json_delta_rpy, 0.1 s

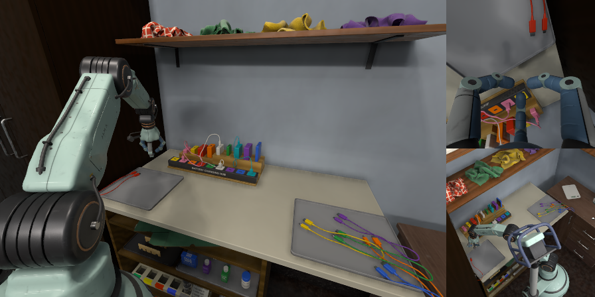R 578 318 125, 14 11 -98, 84 52 17, 23, tips 0 -20 133, 17 10 133, -17 10 133. Base. Camera -144 -360 551, 85 35 -40, 38 -93 0

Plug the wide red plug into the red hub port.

{"arm": {"position": {"x": -7.3, "y": 11.1, "z": -4.6}, "rotation": {"roll": -1.6, "pitch": 1.3, "yaw": 6.9}}}
